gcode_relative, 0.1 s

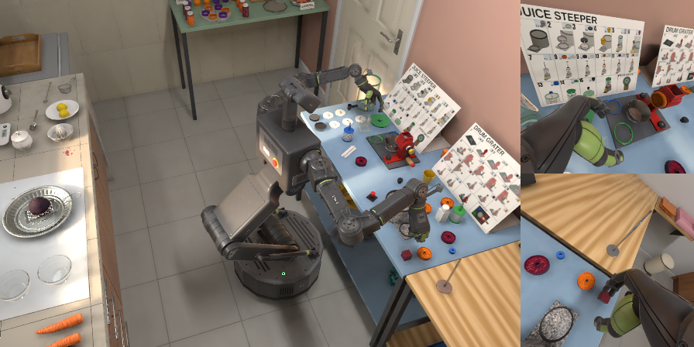R 268 -592 131, 12 26 -96, -17 -95 -28, 46, tips 15 16 125, 24 77 125, 6 77 125, -10 40 66, -21 39 60. L 605 88 154, -35 -61 -72, -94 23 25, 70, tips 15 -4 125, 24 -89 126, 7 -89 125, -10 -40 66, -21 -39 60. Base. Camera -804 -1212 1569, 34 60 -72, 87 -49 0

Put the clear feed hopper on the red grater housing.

T1 G91 G1 X-9.6 Y-5.4 Z-3.7 A-3.9 B1.7 C-0.6 S45.9
T2 G91 G1 X-0.8 Y9.4 Z-4.1 A1.4 B-3.4 C-2.0 S70.2
